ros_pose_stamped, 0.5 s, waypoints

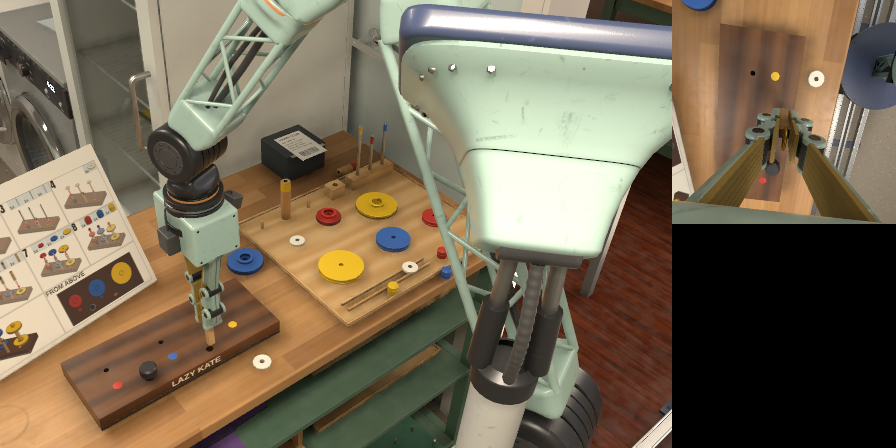R 559 187 124, 0 -1 -100, -100 -1 0, 10. Base. Camera -236 603 1012, 59 -52 -62, -64 -77 4
pose: {position: {x: 0.5592, y: 0.1870, z: 0.1239}, orientation: {x: 0.710, y: -0.704, z: 0.004, w: 0.006}}
gripper: {position: 0.0104}
base: {forward: 0.0000, left: 0.0000, turn_left: 0.000}

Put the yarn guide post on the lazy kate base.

pose: {position: {x: 0.5593, y: 0.1924, z: 0.1103}, orientation: {x: 0.710, y: -0.704, z: 0.001, w: 0.001}}
gripper: {position: 0.0000}
base: {forward: 0.0000, left: -0.0001, turn_left: 0.000}
